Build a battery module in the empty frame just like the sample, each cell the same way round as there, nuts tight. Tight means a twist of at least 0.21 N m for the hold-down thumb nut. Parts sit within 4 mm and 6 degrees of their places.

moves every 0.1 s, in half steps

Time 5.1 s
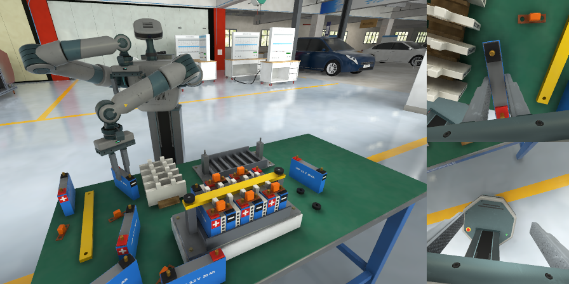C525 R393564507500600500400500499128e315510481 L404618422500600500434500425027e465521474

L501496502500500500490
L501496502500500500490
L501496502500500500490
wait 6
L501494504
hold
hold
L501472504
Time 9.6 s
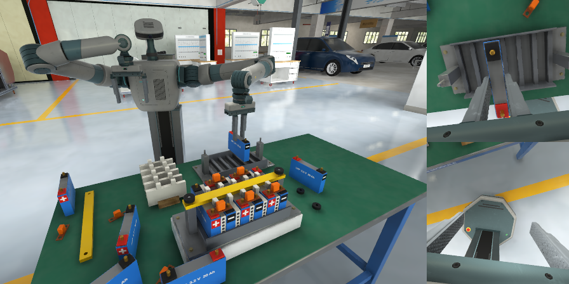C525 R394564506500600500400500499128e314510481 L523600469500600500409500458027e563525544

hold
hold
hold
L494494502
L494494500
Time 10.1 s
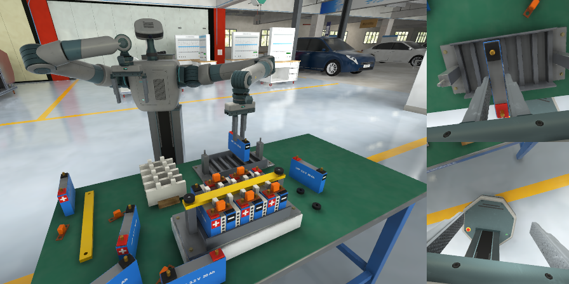C525 R394564507500600500400500499128e314510481 L523600469500600500409500458027e563525544

hold
hold
hold
L496498501499500498500
L498502501497500497500
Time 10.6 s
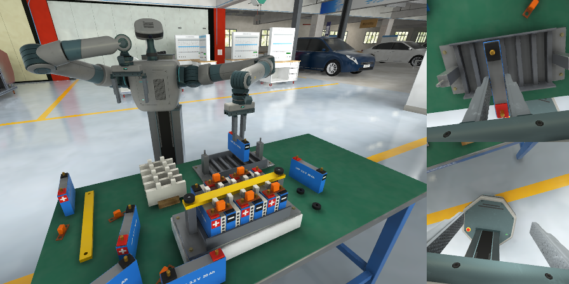C525 R394564507500600500400500499128e314510481 L522601468500600500409500458027e563525543

L498508501
L498512501
L499516503
L499518503e500516494
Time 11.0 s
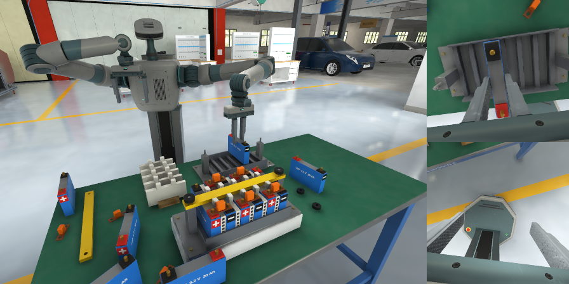C525 R394564507500600500400500499128e314510481 L522604468501600499409500458027e563526543

L497524503
L497530503
L498532501
L498532501
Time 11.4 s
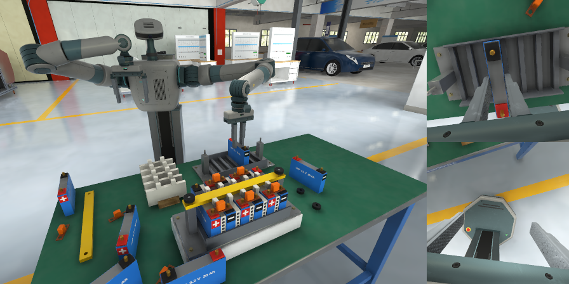C525 R394564507500600500400500499128e314510481 L522610468501600499409500458027e563529542

L499524503
L497518503
L499508503
hold
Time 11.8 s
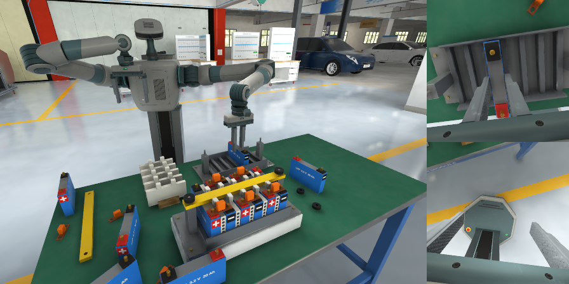C525 R394564507500600500400500499128e314510481 L522613468501600499409500458027e563530542

hold
hold
L499500503497500499510
L499496503497500499505
L499482503
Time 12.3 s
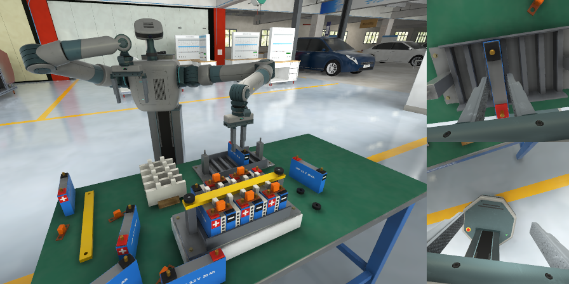C525 R394564507500600500400500499128e314510481 L522614468501600499409500458032e563531542

L498460501
L496436501
L497420503e496474499
L497424503
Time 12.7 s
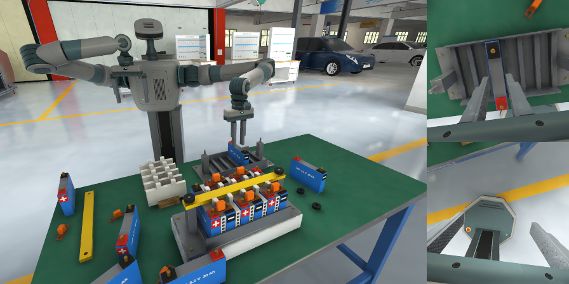C525 R394564507500600500400500499128e314510481 L522607468501600498409500458032e563529543

L499440503
L499464503
hold
hold
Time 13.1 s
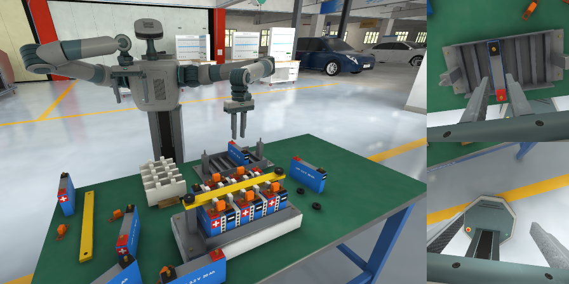C525 R394564507500600500400500499128e314510481 L522598468501600498409500458032e563526544

hold
hold
B504500506
B511499517
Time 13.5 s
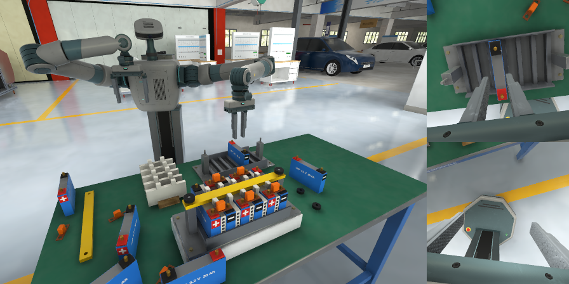C525 R395564506500600500400500498128e315510480 L523597469501600498410500457032e563526544

B520499530
B528499542
B534499552
L500498500 B540498561
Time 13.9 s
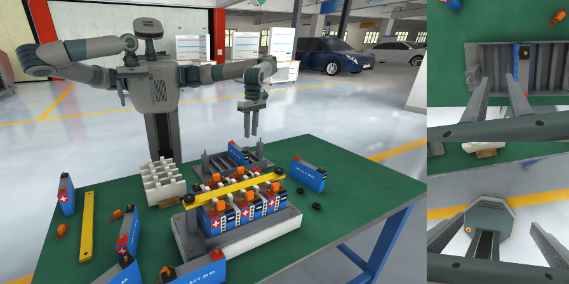C525 R407564492500600500401500485128e329510459 L539598473501600499416500445032e568526552

B544498568
B547499573
B549500576
B551500578
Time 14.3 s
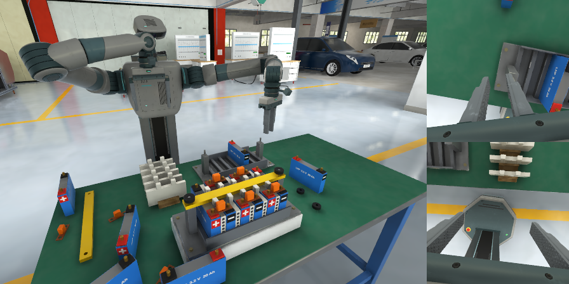C525 R430564475500600500407500463128e361510426 L564597486502600499430500428032e574526569

R499498503 B550499577
B547499573
B544499568
B540499561
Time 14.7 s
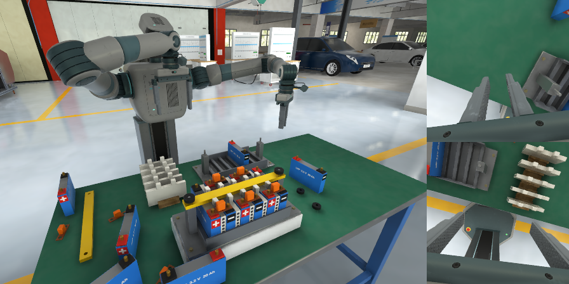C525 R456564464500600500417500444128e400510401 L584597502502600499447500415032e577526586

B534499552
B526499542
B519499531
B512499518
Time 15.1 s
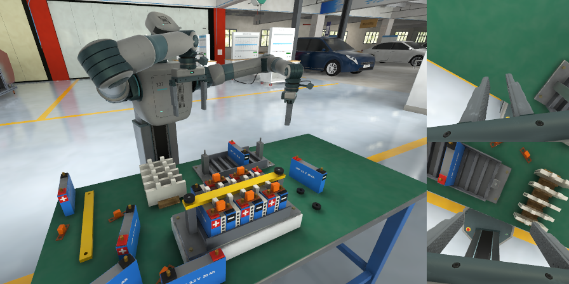C525 R471564460499600500424499435128e425510390 L594598513502600499457500410032e577526597

hold
hold
hold
hold
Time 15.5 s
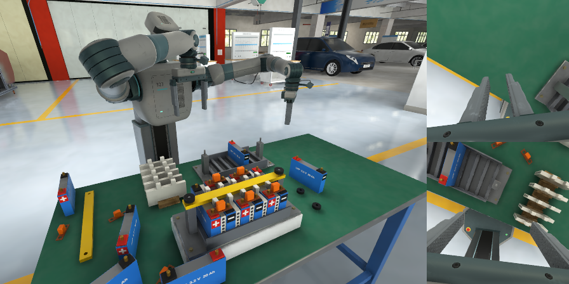C525 R471564460500600500424500435128e427510389 L594597514502600499458500409032e577526598

hold
hold
hold
hold
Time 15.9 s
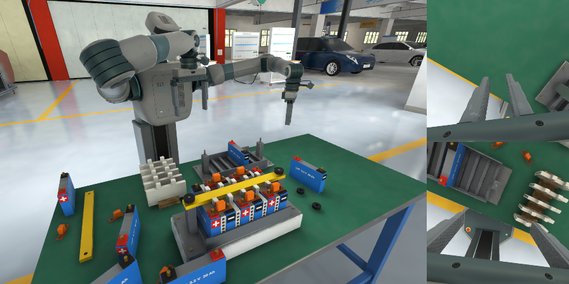C525 R471564460500600500424500435128e427510389 L594597514502600499458500409032e577526598

L496496480500500500518
L495494458500504500500
L493492420500510500500
L492488396500518500500
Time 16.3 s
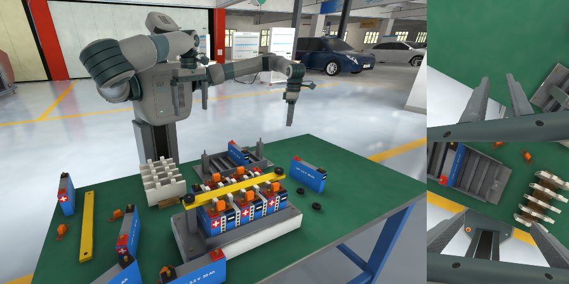C525 R471564460500600500424500435128e427510389 L594597508502600499456500410033e578524592

L490486377500524500500
L490486369500528500500e516466367
L489486367500530500500e509468365
L489486367500532500500
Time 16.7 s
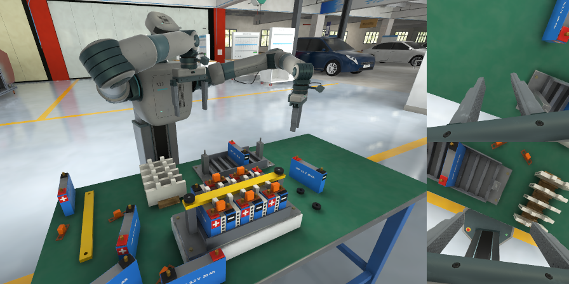C525 R471564460500600500424500435128e428510389 L593595483501600500441501419050e581518570

L489486367500532500500
L489488367500532500500
L489492367500532500500
L489496367498532501500e480504364
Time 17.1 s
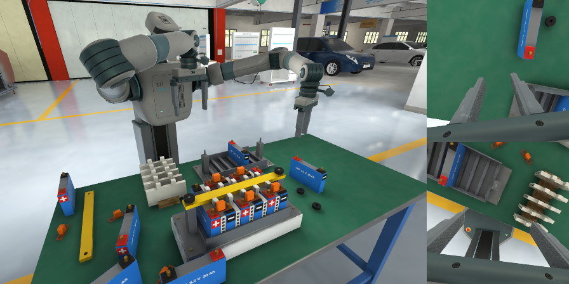C525 R471564460500600500424500435128e428510389 L592593461500600501427501432050e581516547

L487504368498532501500e473510362
L488510370497530499500e468516365
L489524380499526498500
L492536397499522498500
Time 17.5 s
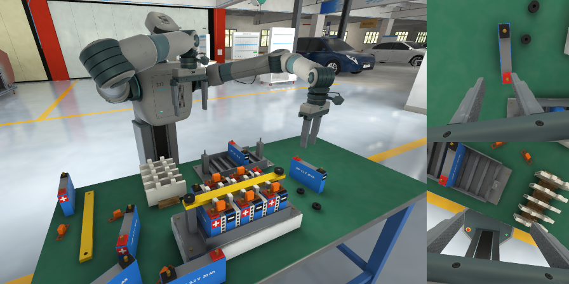C525 R471564460500600500424500435128e428510389 L590596439500600501416500445050e576518525

L494544428499514498500
L497540459
L497526484
L499512498
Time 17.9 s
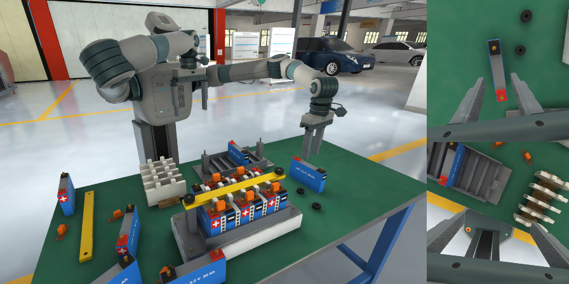C525 R471564460500600500424500435128e428510389 L590603432500600501414500449050e573524515

hold
hold
L498498501
hold
hold
hold
L499498503
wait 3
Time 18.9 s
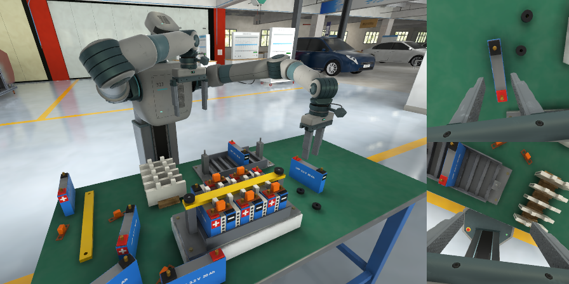C525 R471564460500600500424500435128e428510389 L590603432500600500414500449050e573524515

L498518501500502500500
L497540499
L497562497e497534484
L497568497
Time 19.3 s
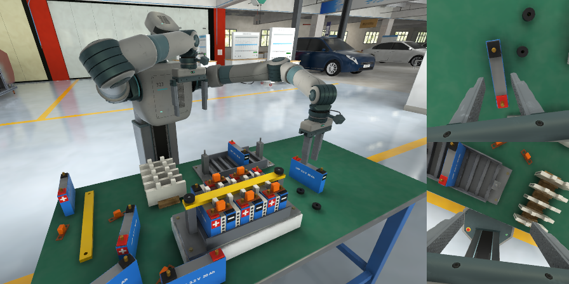C525 R471564460500600500424500435128e428510389 L590610431500600500413500450050e573527514

L497560499
L496544501
L496526501
L496510501498502501460
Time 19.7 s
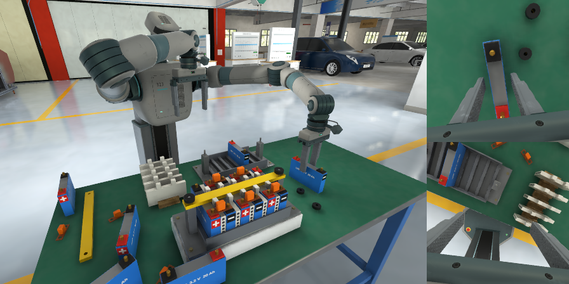C525 R471564460500600500424500435128e428510389 L590617431500600500413500450050e573532513

L498500501500500500460
L499496503500500500460
L499496503500500500490
L499496503500500500490
